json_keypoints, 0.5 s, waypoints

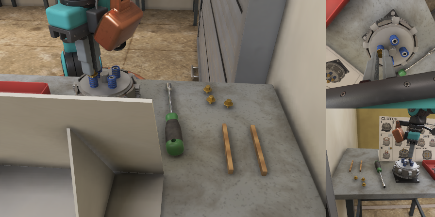R 576 163 120, 0 0 -100, -85 53 0, 9. Camera 1064 285 391, -79 2 -61, 3 100 0
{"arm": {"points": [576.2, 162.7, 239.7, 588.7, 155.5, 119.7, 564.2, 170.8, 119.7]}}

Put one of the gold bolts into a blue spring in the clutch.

{"arm": {"points": [575.8, 162.7, 236.0, 573.7, 152.8, 116.0, 578.3, 172.3, 116.0]}}
